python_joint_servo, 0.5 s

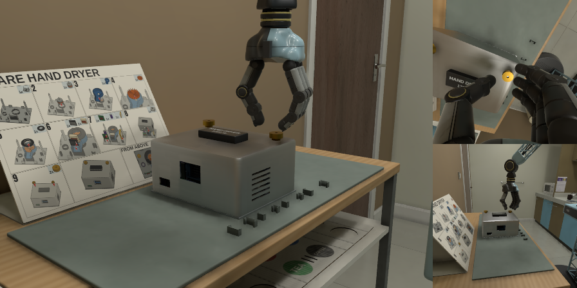R joints -16 23 -28 115 15 45 133, 625 -70 174, 0 0 -100, -89 -45 0, 37, tips 0 -31 176, 30 29 178, 0 29 178, -30 28 178. Torso joints 522. Camera 14 625 339, 73 -64 -24, -66 -75 -1
arm.servo_j([-0.278, 0.401, -0.483, 2.013, 0.262, 0.784, 2.315])
arm.gripper.move(0.037)
arm.move_thumb(0.000, -0.031, 0.176)
arm.move_index(0.030, 0.029, 0.178)
arm.move_middle(0.000, 0.029, 0.178)
arm.move_ring(-0.030, 0.028, 0.178)
torso.move(0.522)

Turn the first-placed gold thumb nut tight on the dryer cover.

arm.servo_j([-0.253, 0.382, -0.451, 1.988, 0.227, 0.817, 2.170])
arm.move_ring(-0.030, 0.029, 0.178)
